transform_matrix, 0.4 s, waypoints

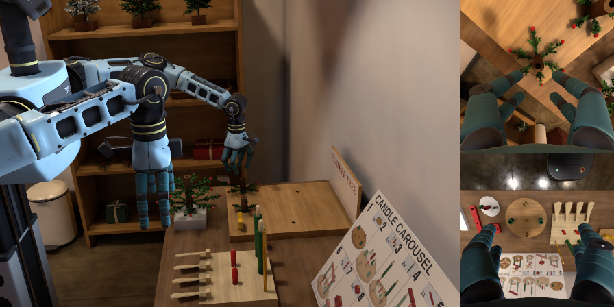R 376 -327 356, 0 0 -100, 0 100 0, 112, tips 19 -66 131, 19 66 131, -19 66 131, -19 -66 131. L 562 315 117, -1 0 -100, -71 -71 0, 39, tips 19 28 131, 19 -28 131, -19 -28 131, -19 27 131. Base. Camera 489 -1039 752, 3 92 -39, 100 -6 -5
right matrix: -1.000 0.000 -0.001 0.376 0.000 1.000 0.000 -0.327 0.001 0.000 -1.000 0.356; gripper: 0.112; thumb: 0.019 -0.066 0.131; index: 0.019 0.066 0.131; middle: -0.019 0.066 0.131; ring: -0.019 -0.066 0.131
left matrix: 0.708 -0.707 -0.006 0.562 -0.707 -0.708 0.003 0.315 -0.006 0.002 -1.000 0.117; gripper: 0.039; thumb: 0.019 0.028 0.131; index: 0.019 -0.028 0.131; middle: -0.019 -0.028 0.131; ring: -0.019 0.027 0.131
base: 0.000 0.000 0.000

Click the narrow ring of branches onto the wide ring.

right matrix: -1.000 0.000 -0.002 0.376 0.000 1.000 0.000 -0.327 0.002 0.000 -1.000 0.356
left matrix: 0.708 -0.707 -0.002 0.562 -0.707 -0.708 0.004 0.314 -0.005 -0.001 -1.000 0.100; gripper: 0.033; thumb: 0.019 0.024 0.130; index: 0.019 -0.021 0.130; middle: -0.019 -0.021 0.130; ring: -0.019 0.021 0.130
